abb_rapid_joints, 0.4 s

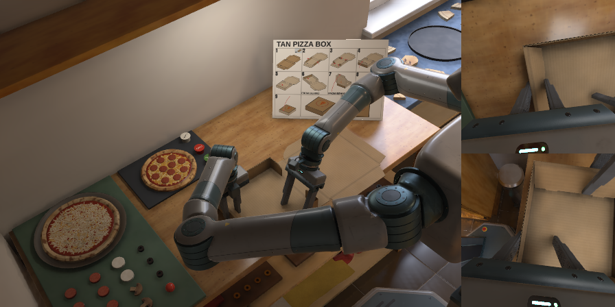R joints 75 8 -100 104 -108 60 10, 457 165 21, -5 38 -92, 100 -2 -6, 80. L joints 74 54 -89 104 -102 80 49, 574 328 31, 0 -1 -100, -3 -100 1, 33. Torso joints 715. Base. Camera -257 834 1279, 59 -38 -71, -61 -79 -9
T_ROB_R: MoveAbsJ [75.0,8.0,-99.6,103.7,-108.0,59.8,10.2], vmax, fine, tool0;
T_ROB_R: g_MoveTo 80.0;
T_ROB_L: MoveAbsJ [73.7,54.0,-88.9,103.8,-101.9,79.9,48.7], vmax, fine, tool0;
T_ROB_L: g_MoveTo 33.3;
Set_torso [715.0];
Set_base [0.0,0.0,0.0];

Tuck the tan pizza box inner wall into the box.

T_ROB_R: MoveAbsJ [74.3,7.9,-99.7,102.0,-105.8,59.4,7.9], vmax, fine, tool0;
T_ROB_R: g_MoveTo 80.1;
T_ROB_L: MoveAbsJ [72.3,55.8,-87.8,102.4,-99.7,76.9,45.0], vmax, fine, tool0;
T_ROB_L: g_MoveTo 0.3;
Set_base [-0.1,-0.1,0.0];
